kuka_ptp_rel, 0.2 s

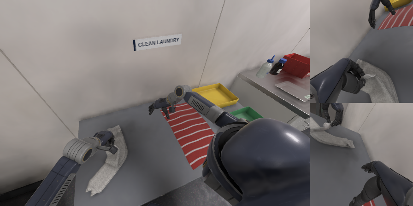R joints 74 58 -83 81 80 -61 -40, 511 -335 107, 0 0 -100, 78 63 0, 96, tips 15 -12 123, 21 106 124, 4 106 125, -12 107 122, -28 104 102. L joints 28 38 -77 94 27 -64 18, 483 -14 96, 3 -3 -100, -80 60 -4, 2, tips 15 -41 122, 21 -58 125, 4 -57 124, -12 -53 122, -28 -56 109. Torso joints 641. Base. Head -32 44. Camera 103 -45 705, 60 -38 -70, -53 -85 0

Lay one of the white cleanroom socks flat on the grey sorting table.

R: PTP_REL {A1 0.05, A2 0.00, A3 -0.01, A4 0.06, A5 -0.01, A6 -0.01, A7 0.01}
R: GRIP(95.8)
L: PTP_REL {A1 -7.02, A2 0.74, A3 3.10, A4 -8.56, A5 -3.41, A6 2.92, A7 5.41}
L: GRIP(0.0)
